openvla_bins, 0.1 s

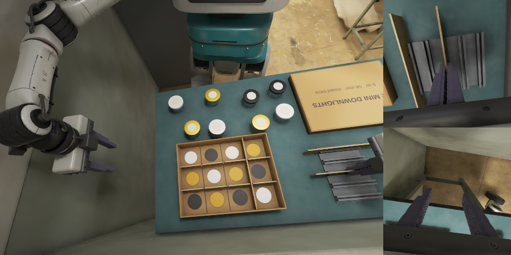R -249 92 533, 14 37 92, -9 -92 38, 63. L 478 127 513, 15 36 92, 8 92 -38, 2. Base. Camera 1425, -14 -37 -92

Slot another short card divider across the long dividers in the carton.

128 128 128 128 128 128 125 127 127 124 128 128 128 0 128 128 128
